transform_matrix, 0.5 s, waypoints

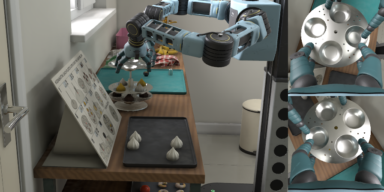R 513 85 186, 27 50 -82, 89 -47 0, 108, tips 18 -62 131, 19 62 131, -19 62 131, -19 -62 131. L 526 191 186, 13 -56 -82, -97 -23 0, 108, tips 18 62 131, 19 -62 131, -19 -62 131, -19 62 131. Base. Camera 401 1782 564, 5 -95 -30, -100 -5 1
right matrix: 0.382 0.885 0.266 0.513 0.728 -0.465 0.504 0.085 0.570 0.001 -0.822 0.186; gripper: 0.108; thumb: 0.018 -0.062 0.131; index: 0.019 0.062 0.131; middle: -0.019 0.062 0.131; ring: -0.019 -0.062 0.131
left matrix: 0.191 -0.973 0.129 0.526 -0.794 -0.230 -0.563 0.191 0.577 0.005 -0.816 0.186; gripper: 0.108; thumb: 0.018 0.062 0.131; index: 0.019 -0.062 0.131; middle: -0.019 -0.062 0.131; ring: -0.019 0.062 0.131
base: 0.000 0.000 0.000

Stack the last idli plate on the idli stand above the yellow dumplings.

right matrix: 0.374 0.890 0.263 0.512 0.731 -0.457 0.507 0.084 0.571 0.002 -0.821 0.179; gripper: 0.106; thumb: 0.018 -0.061 0.131; index: 0.019 0.060 0.131; middle: -0.019 0.053 0.133; ring: -0.019 -0.059 0.132
left matrix: 0.183 -0.975 0.125 0.524 -0.797 -0.222 -0.562 0.185 0.576 0.003 -0.818 0.179; gripper: 0.107; thumb: 0.019 0.062 0.131; middle: -0.019 -0.056 0.134; ring: -0.019 0.061 0.132
